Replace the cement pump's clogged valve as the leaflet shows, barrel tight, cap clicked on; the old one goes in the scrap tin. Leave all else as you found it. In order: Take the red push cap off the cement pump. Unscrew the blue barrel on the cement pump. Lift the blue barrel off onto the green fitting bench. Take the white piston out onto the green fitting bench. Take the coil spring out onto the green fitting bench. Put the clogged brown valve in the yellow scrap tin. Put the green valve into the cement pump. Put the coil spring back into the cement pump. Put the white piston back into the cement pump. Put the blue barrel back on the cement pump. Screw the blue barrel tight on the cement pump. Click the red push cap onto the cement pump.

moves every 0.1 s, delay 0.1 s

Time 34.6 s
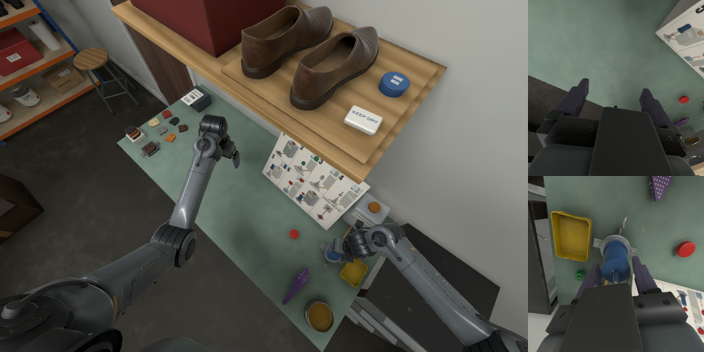C563 R575716277500600500408500538057e607617217 L462682362500600500592500462094e441640275

R500500500500555500500
R499501500500554500500
R500501500499554500500
R500500500500554500500
R500500500500554500500
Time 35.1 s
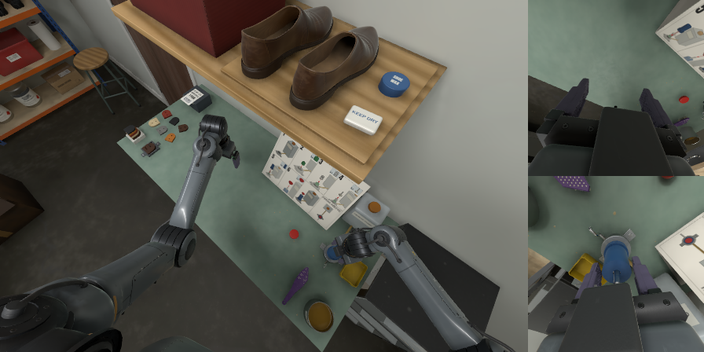C563 R574716277500600500487500599057e603623213 L462682362500600500592500462094e441640275

R500500500500554500500
R500500501500554500500
R500500500500555500500
R499500500500555500500
R500500499499554500500
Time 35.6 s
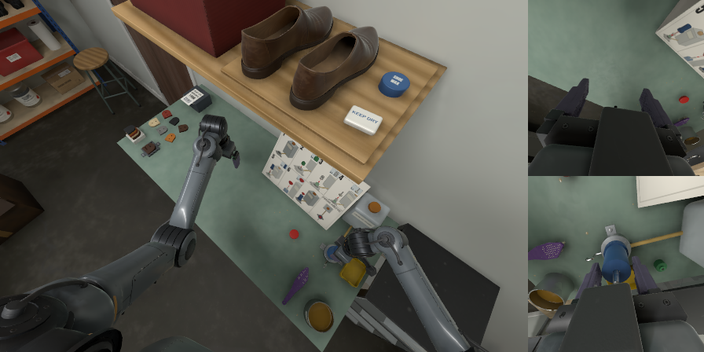C563 R575716277500600500579500561057e598629209 L462682362500600500592500462094e441640275

R500500500500554500500
R500500500500554499500
R500500500500554500500
R500500500500554500500
R500500500500554500495
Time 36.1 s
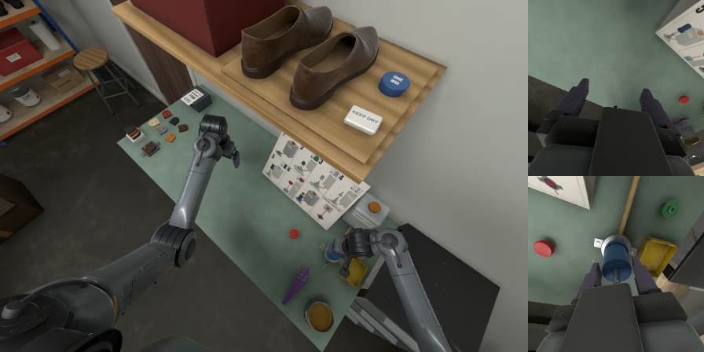C563 R574716277500600500592500462057e591635205 L462682362500600500592500462094e441640275

R500500501500554500500
R500501500500551500500
R500501499500531500500
R500500500500511500500
hold
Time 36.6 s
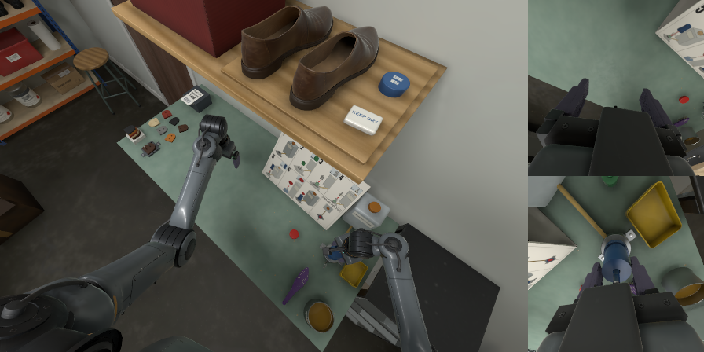C563 R574716277500600500528500404052e582641203 L462682362500600500592500462094e441640275

R500500501500499499483
Re504498501
R500500500500500500500
hold
hold
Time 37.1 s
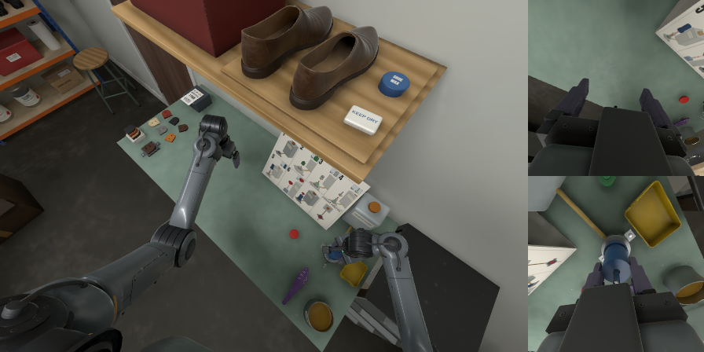C563 R575716277500600500527500404047e583640203 L462682362500600500592500462094e441640275

hold
R499500500500477500500
R499500500500454500500
R499500500500447500500
R499499500500447500500
